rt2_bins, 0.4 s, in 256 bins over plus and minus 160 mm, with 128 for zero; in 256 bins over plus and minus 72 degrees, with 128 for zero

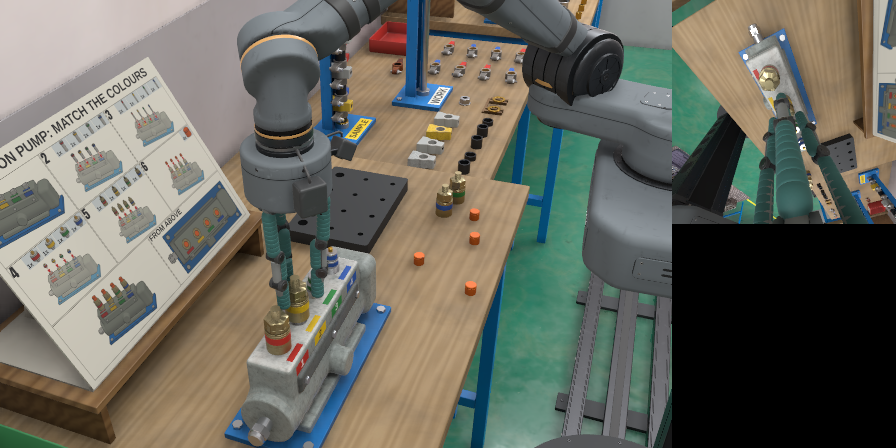R 485 302 943, 0 0 -100, 96 29 0, 37. Base. Camera 182 950 1512, 30 -78 -56, -94 -34 -3

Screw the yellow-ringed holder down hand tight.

0 128 128 128 128 128 208 181 128 128 128
